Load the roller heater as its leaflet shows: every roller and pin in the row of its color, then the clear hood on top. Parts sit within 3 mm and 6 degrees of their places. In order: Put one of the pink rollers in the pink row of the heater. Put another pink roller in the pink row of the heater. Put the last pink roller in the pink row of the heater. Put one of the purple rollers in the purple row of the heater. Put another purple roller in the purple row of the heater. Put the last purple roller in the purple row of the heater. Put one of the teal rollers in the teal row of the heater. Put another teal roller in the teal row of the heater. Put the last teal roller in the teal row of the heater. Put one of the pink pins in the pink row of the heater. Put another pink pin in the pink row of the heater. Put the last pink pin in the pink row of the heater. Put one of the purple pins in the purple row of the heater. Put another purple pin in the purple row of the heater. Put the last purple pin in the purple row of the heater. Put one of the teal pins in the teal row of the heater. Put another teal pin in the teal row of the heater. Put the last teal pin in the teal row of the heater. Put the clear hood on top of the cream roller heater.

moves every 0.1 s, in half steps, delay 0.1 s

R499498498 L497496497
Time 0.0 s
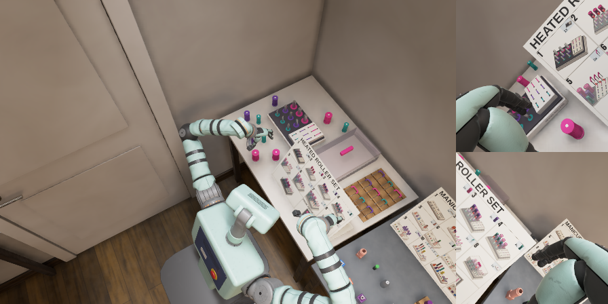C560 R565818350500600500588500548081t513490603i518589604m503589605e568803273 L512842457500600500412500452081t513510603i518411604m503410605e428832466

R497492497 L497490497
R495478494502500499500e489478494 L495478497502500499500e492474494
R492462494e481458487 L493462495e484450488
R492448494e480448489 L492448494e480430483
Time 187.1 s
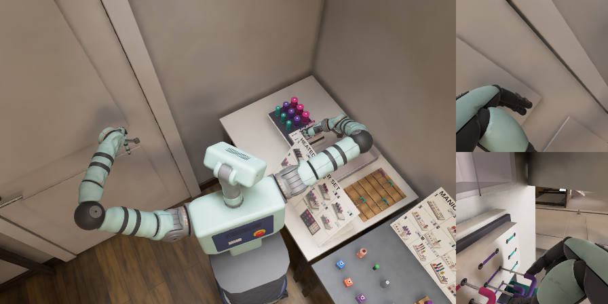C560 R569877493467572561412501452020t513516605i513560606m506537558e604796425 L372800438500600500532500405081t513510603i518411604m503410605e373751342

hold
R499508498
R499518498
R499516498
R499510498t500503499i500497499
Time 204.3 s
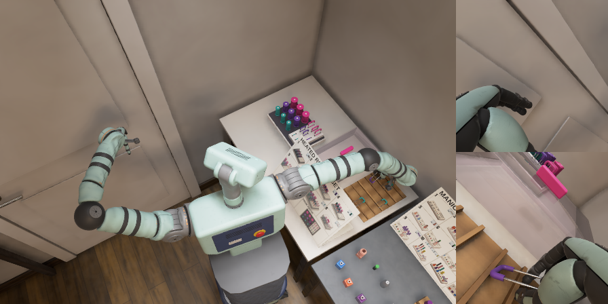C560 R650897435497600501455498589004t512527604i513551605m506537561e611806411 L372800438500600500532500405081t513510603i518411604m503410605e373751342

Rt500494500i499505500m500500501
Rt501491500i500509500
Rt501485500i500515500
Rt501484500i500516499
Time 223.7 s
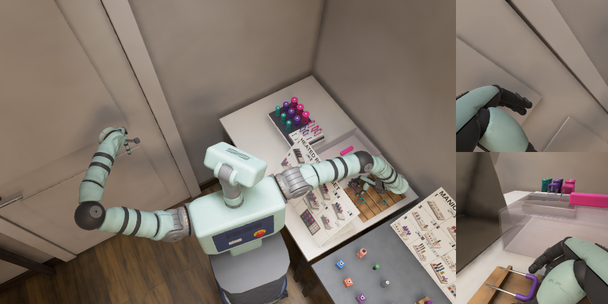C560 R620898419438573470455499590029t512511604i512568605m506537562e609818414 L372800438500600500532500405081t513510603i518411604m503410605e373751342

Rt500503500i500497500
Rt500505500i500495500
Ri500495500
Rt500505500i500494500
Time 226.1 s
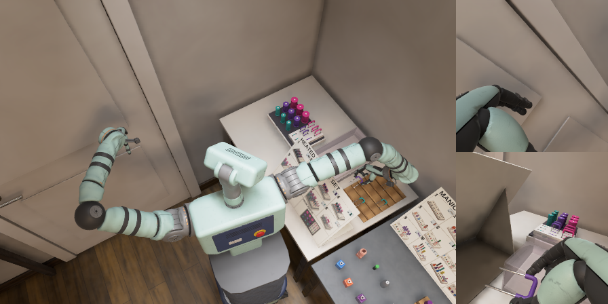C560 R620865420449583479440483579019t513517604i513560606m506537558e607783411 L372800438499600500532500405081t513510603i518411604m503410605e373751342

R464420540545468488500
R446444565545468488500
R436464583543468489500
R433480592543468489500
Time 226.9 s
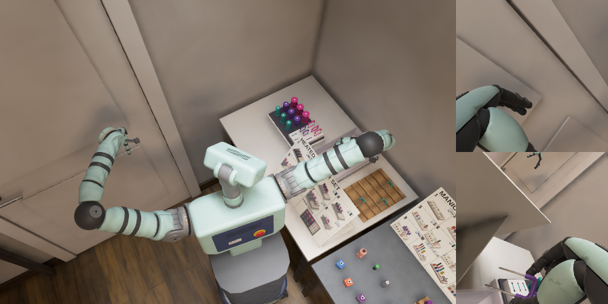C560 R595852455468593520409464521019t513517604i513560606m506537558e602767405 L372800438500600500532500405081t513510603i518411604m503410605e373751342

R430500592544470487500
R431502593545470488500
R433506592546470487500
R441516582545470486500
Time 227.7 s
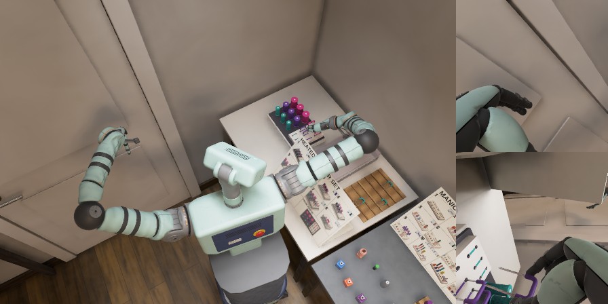C560 R573867486465571561409490459019t513517604i513560606m506537558e605786419 L372800438500600500532500405081t513510603i518411604m503410605e373751342

R500564493523484492500
R500532496513494494500
hold
hold
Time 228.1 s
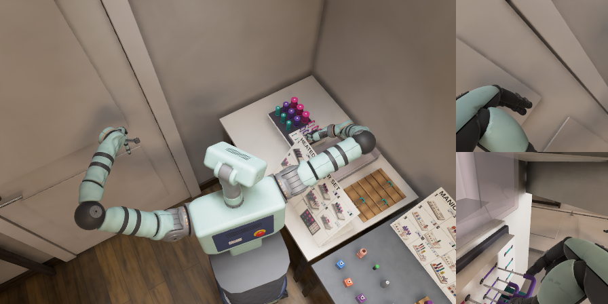C560 R573876486463566566412499452019t513517604i513560606m506537558e605792422 L372800438500600500532500405081t513510603i518411604m503410605e373751342

hold
R499494498493500497500
R499494498487500494500
hold
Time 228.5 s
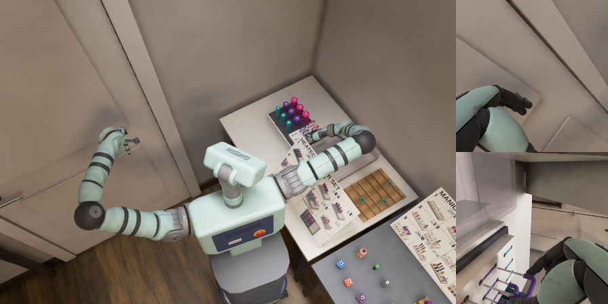C560 R573876486465570563412498452019t513517604i513560606m506537558e605791422 L372800438500600500532500405081t513510603i518411604m503410605e373751342

hold
R499500498
R499502498
R498504497
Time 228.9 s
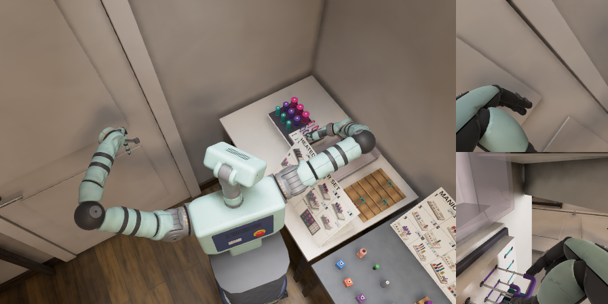C560 R573876486465570562412498452019t513517604i513560606m506537558e605791422 L372800438500600500532500405081t513510603i518411604m503410605e373751342

R498504497
R501502497
hold
hold
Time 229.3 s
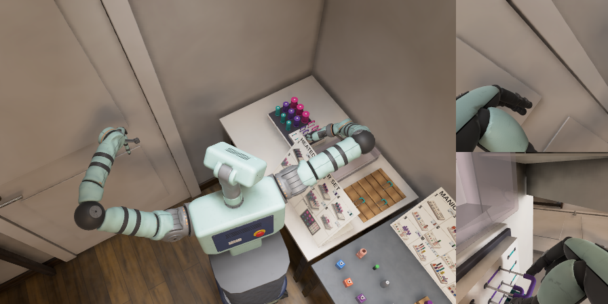C560 R573877486465570562412498452019t513517604i513560606m506537558e605792422 L372800438500600500532500405081t513510603i518411604m503410605e373751342

hold
R499508498
R499518498
R499516498
R499508498t501504500i500496499
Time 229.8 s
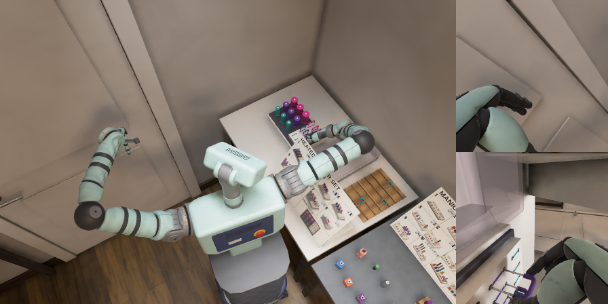C560 R573880486465570562412498452019t513517604i513560606m506537558e605795423 L372800438500600500532500405081t513510603i518411604m503410605e373751342

Rt500501500i500499500
Rt500499500i500501500
Rt500499500i500502500
Rt500498500i500502500
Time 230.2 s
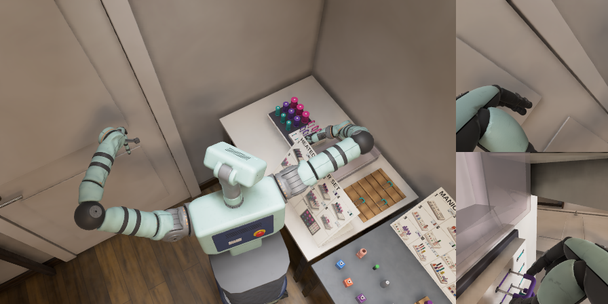C560 R573881486465570562412498452021t513516605i513561606m506537558e605795424 L372800438500600500532500405081t513510603i518411604m503410605e373751342

Rt500498500i500502500
Rt500497500i500503500
Rt500499500i500503500m500500502
Rm500500503
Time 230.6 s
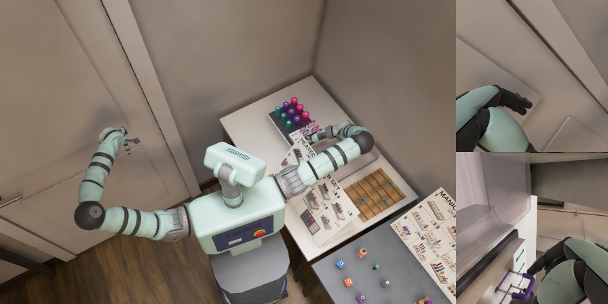C560 R573881486465570562412498452025t513513605i513564606m506537558e605795424 L372800438500600500532500405081t513510603i518411604m503410605e373751342

Rm500500503
Rm500500503
hold
R501498497
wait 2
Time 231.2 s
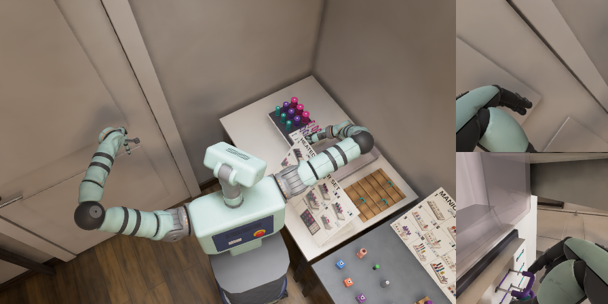C560 R573881486465570562412498452025t513513605i513565606m506537562e605795424 L372800438500600500532500405081t513510603i518411604m503410605e373751342

R499472498
R501450494497500499500t500501500i500498500
R520452468489508502500i500499500
R540464439483518506500
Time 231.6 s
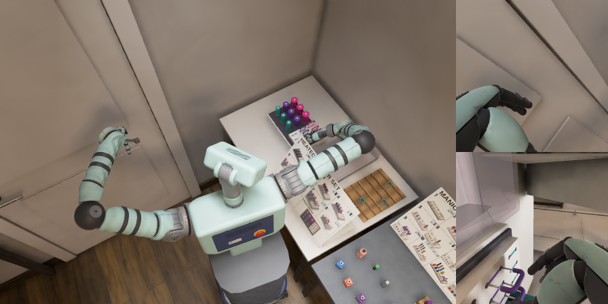C560 R574875485466571561412497453025t513514605i513565606m506537562e605788420 L372800438500600500532500405081t513510603i518411604m503410605e373751342

R550478426473528510500
R555488423465534512500
R557494421461538513500
R557496421461538513500
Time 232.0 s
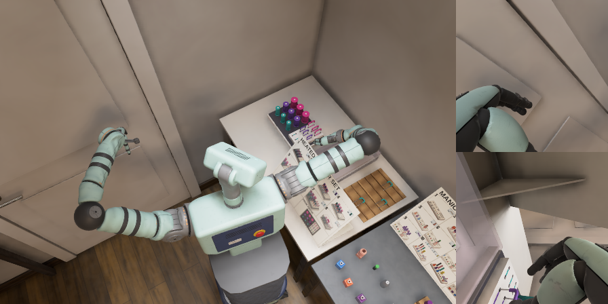C560 R586871469473582551404483477024t513514605i513564606m506537562e605779413 L372800438500600500532500405081t513510603i518411604m503410605e373751342

R557496421461538513500
R557494421461538513500
R557498421461538513500e501492487
R559504420461536513500
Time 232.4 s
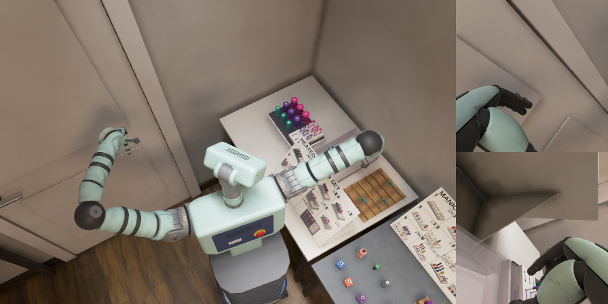C560 R599871451477592532405472513024t513514605i513564606m506537562e605775410 L372800438500600500532500405081t513510603i518411604m503410605e373751342

R559508420463536512500
R557512421461538510500
R558512423460538511500
R558514423461538513500
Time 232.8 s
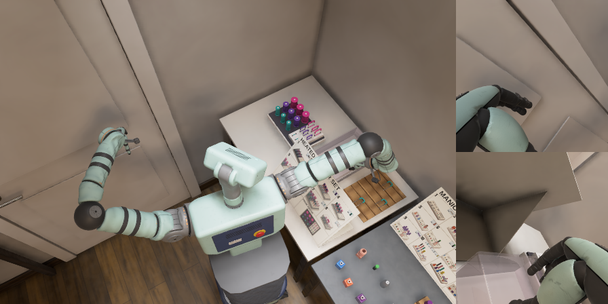C560 R611874433474596511417472548024t513514605i513564606m506537562e606779411 L372800438500600500532500405081t513510603i518411604m503410605e373751342

R554530428463538512500
R550548433461538510500
R549556436460538511500
R547556440461536510500
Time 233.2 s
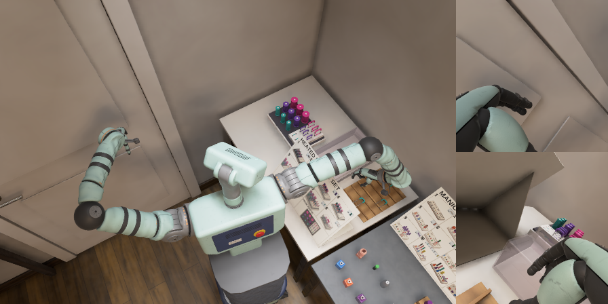C560 R623882417465593491438484576024t513514605i513564606m506537562e610794412 L372800438500600500532500405081t513510603i518411604m503410605e373751342

R537544450471530507500
R523530464481520503500
R509514480489510502500
hold
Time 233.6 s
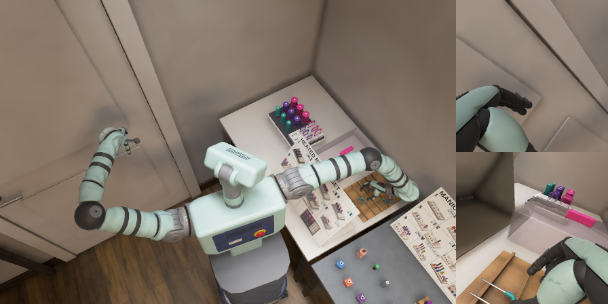C560 R630891408457588481454497589024t513514605i513564606m506537562e611805409 L372800438500600500532500405081t513510603i518411604m503410605e373751342

R500498500
hold
hold
R479510485502496499500
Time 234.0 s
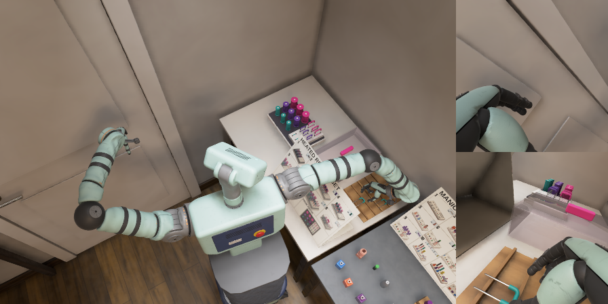C560 R630891408457588480455498589024t513514605i513564606m506537562e611806409 L372800438500600500532500405081t513510603i518411604m503410605e373751342

R462524474499494498500
R473526484
R494522494500498500500e498526504
R506514501
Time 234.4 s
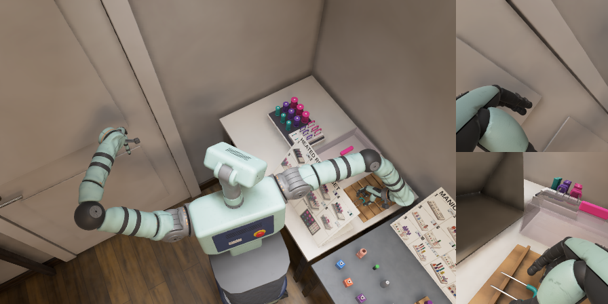C560 R626896404458588479453498588024t513514605i513564606m506537562e611808410 L372800438500600500532500405081t513510603i518411604m503410605e373751342

R508506505
hold
hold
R499496498
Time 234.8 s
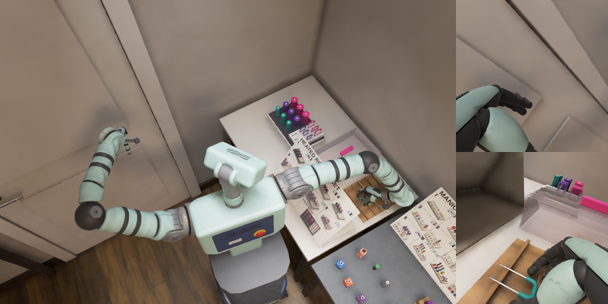C560 R627898405458588479452498588024t513514605i513564606m506537562e611810410 L372800438500600500532500405081t513510603i518411604m503410605e373752342

Rt500505500i500494500
hold
Rt500505500i500494500
Rt500504500i500493500
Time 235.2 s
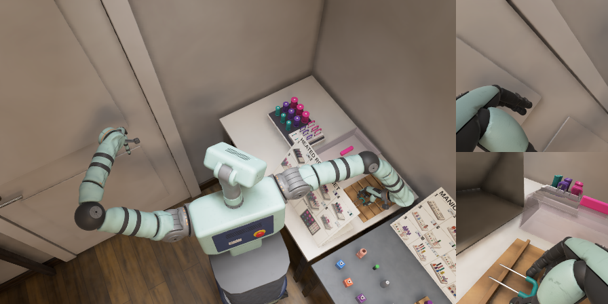C560 R627898405458588479452498588017t513518605i513559606m506537562e611810410 L372800438500600500532500405081t513510603i518411604m503410605e373752342

Rt500504500i500493500
Rt500500499i500497500
Rt500504499i501495498m500500499
Rt500505499m500500497
